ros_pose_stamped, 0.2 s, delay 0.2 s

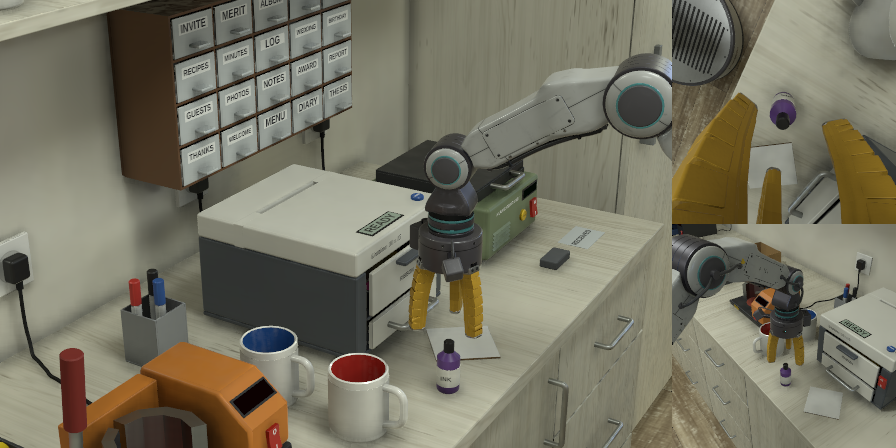R 558 114 968, 0 0 -100, 71 71 0, 68. Camera -85 1383 1731, 50 -77 -39, -84 -54 -1
pose: {position: {x: 0.5581, y: 0.1141, z: 0.9684}, orientation: {x: -0.383, y: -0.924, z: 0.002, w: 0.002}}
gripper: {position: 0.0685}

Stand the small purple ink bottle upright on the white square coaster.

pose: {position: {x: 0.5561, y: 0.1126, z: 0.9191}, orientation: {x: -0.383, y: -0.924, z: 0.001, w: 0.002}}
gripper: {position: 0.0677}
